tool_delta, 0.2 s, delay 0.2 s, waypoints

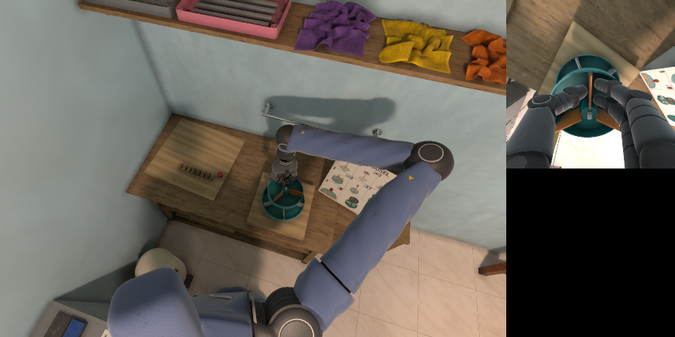R 141 1127 557, 5 100 1, 98 -5 21, 10, tips 0 -17 176, 15 16 178, -15 16 178. Base. Camera 1371, 0 88 48, 100 0 0

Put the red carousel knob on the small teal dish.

R514484469501500500530t500485500i500515500m500514500 B500500500
